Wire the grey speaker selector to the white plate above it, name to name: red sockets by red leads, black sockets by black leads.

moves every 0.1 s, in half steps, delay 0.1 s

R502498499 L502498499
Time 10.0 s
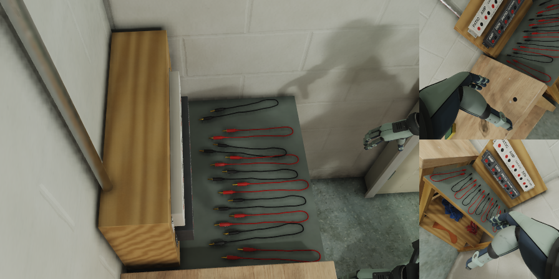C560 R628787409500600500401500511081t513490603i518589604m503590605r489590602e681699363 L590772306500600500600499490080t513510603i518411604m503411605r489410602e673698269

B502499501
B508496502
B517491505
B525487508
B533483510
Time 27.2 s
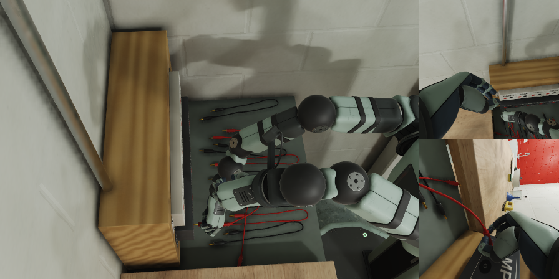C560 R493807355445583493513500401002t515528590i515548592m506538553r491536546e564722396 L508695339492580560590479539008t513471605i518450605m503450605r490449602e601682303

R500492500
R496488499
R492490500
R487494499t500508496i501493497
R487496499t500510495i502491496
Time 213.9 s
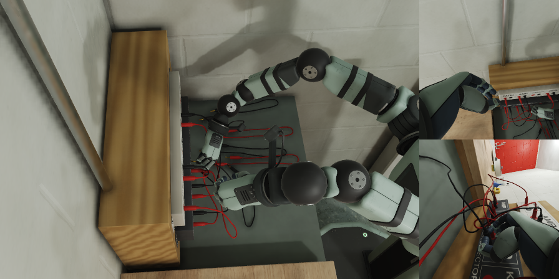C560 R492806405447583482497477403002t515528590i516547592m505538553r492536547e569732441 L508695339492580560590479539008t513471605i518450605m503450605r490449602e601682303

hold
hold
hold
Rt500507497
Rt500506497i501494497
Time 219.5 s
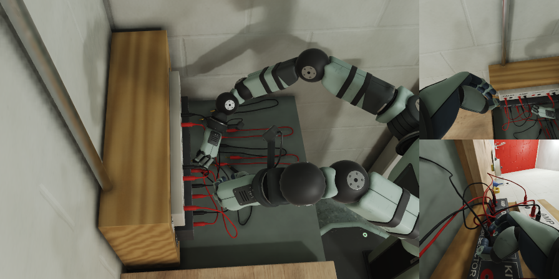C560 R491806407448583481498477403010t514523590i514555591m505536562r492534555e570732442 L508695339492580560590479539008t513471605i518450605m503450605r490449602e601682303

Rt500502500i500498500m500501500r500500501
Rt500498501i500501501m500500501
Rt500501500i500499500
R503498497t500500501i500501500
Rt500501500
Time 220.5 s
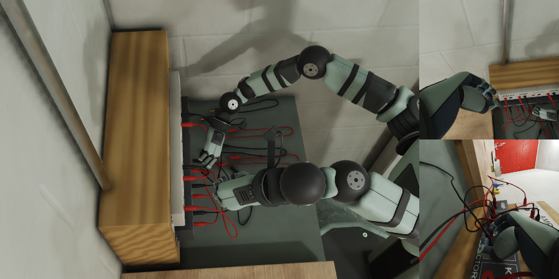C560 R493806407448583481498477403007t514525591i515554591m505536563r492534556e570730442 L508695339492580560590479539008t513471605i518450605m503450605r490449602e601682303

R503500495i500499500
R504500493t500504500i500496500
hold
R503498497i500495500
Ri500495500
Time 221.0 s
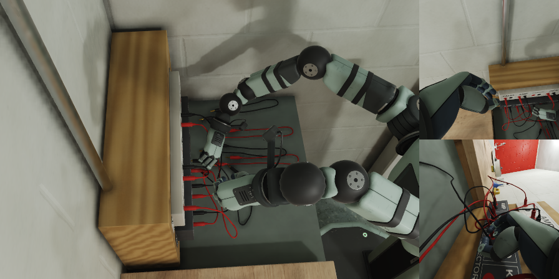C560 R493806406448583481498476403003t514528590i515552591m505536563r492534556e570730442 L508695339492580560590479539008t513471605i518450605m503450605r490449602e601682303

Rt500502500i500495500
Rt500502500i500495500
Rt500499500i501495500
Rt501503498i501496498m500500499r500500499
Rt502515492i503487491m500500498r500500497
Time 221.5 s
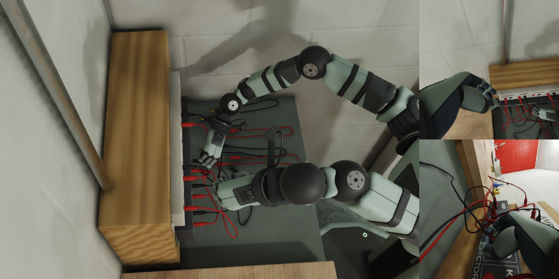C560 R493806406448583481498476403000t514529591i516545592m505536563r492534556e570730442 L508695339492580560590479539008t513471605i518450605m503450605r490449602e601682303

Rt504523485i505481484m500500497
R501498498t504524483i505480482m500500497
R498496499t503520487i504482486m500500497r500500498
R496494501t502515491i503486490m500500497r500500498
R490494501t502513493i503487492r500500498
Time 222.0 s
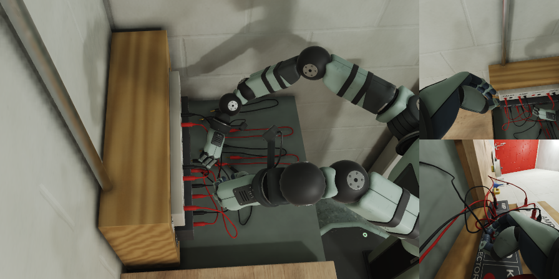C560 R493807406448583481498477403000t515532589i516544591m506536559r492534553e570731442 L508695339492580560590479539008t513471605i518450605m503450605r490449602e601682303

R483496498t502515491i503485490m500500497r500500498
R476496496t503518489i504483488r500500498
R474496497t503520488i504482486m500500497r500500498
Rt503522486i505480484r500501498
Rt503522485i505480483m500501498r500501498
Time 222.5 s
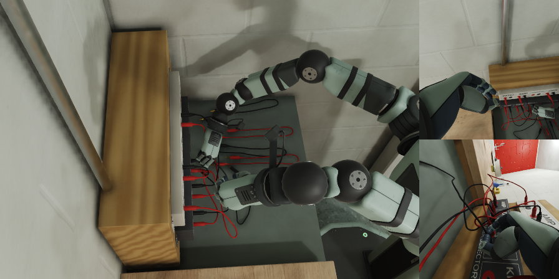C560 R491807406449584481498477403000t515532589i516544591m506536555r492534549e569734441 L509695340492580560590479539008t513471605i518450605m503450605r490449602e601682304

R484494496
Ri505480484m500501499r500501499
hold
hold
hold
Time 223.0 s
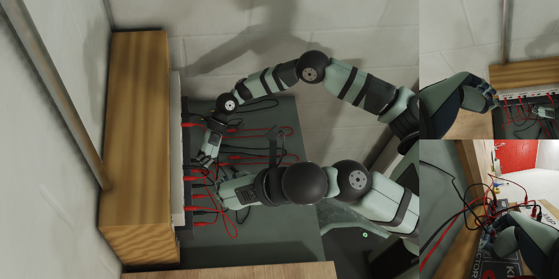C560 R491807407449584481498477403000t516532588i516544590m506538553r492536547e569734441 L509695340492580560590479539008t513471605i518450605m503450605r490449602e600683304

hold
hold
hold
hold
R493496496t503522487
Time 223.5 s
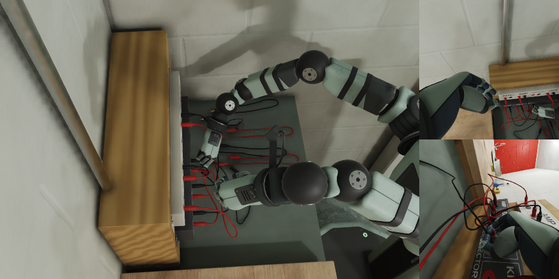C560 R491807407449584481498477403000t516532588i516544590m506538553r492536547e569734441 L509695340492580560590480539008t513471605i518450605m503450605r490449602e600683304

R499498498t502516492i503487491m500500502r500500501
R501498498t500502499i500500498m500500505r500498505
Rt499492502i498510501m500499509r500498507
R501494496t499491503i498512502r500500505
R505488497t499491502i498512502r500500504
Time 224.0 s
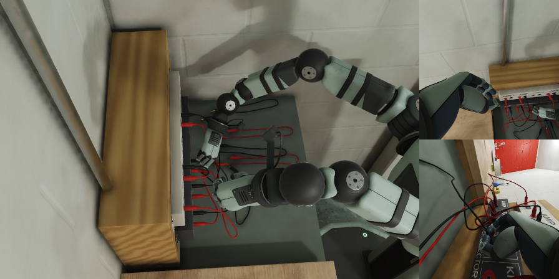C560 R491807407448583481498476403002t515528589i515549590m506537559r492534553e569733442 L508695339492580560590479539008t513471605i518450605m503450605r490449602e601682303

R520482499t500496501i500505501
R538478502502500499500t500502500i500497500
R562484506507504494500t500505500
R581494509513510488500i500495500
R594502510517514485500i501495500
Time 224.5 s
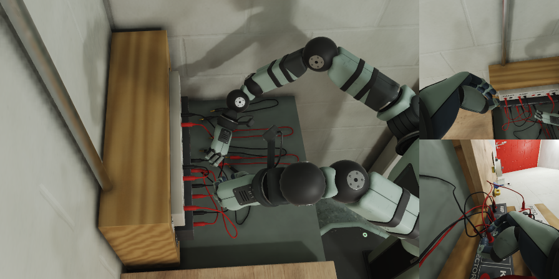C560 R501803408450585485494480402006t514526591i515553592m506537562r492534555e573723443 L508695340492580560590479539008t513471605i518450605m503450605r490449602e601682303

R600506511518516483500i501495500e537426490
R603514512518516481500t500501500
R597524514518518481500t500502500
R571538512511524489500t500503500
R546550509506528498500t500501499i500497499
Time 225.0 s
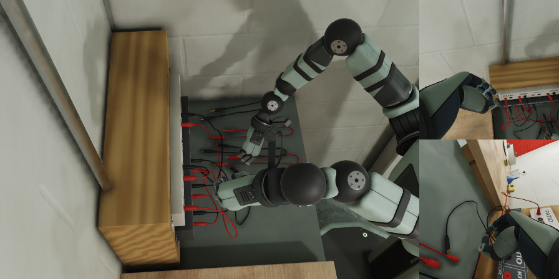C560 R527808412463593507476498403001t514529591i516548592m506537562r492534555e582704440 L508695339492580560590479539008t513471605i518450605m503450605r490449602e601682303

R525558508503532503500t501507496i501492496m500500499r500500498
R510558506502534506500t500502500i499500500m500500501r500499500
R503560503500534508500i500503501
R501560502503534510500t500497501i499505501r500500501
R492560502505534509500t500494500i499507500
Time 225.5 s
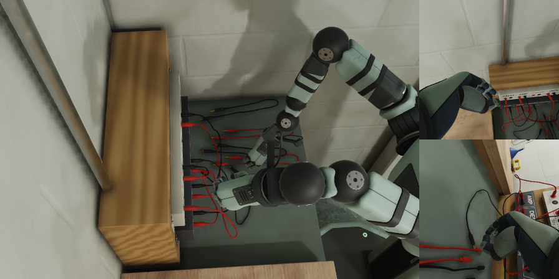C560 R532824415463591521447498415000t515532590i516547591m506536562r492533555e577713442 L508695339492580560590479539008t513471605i518450605m503450605r490449602e601682304

R484556500505530511500t500492500i499508500
R468546496506518515500
R455534493508506516500
R459520492507500512500
R469508494505500509500
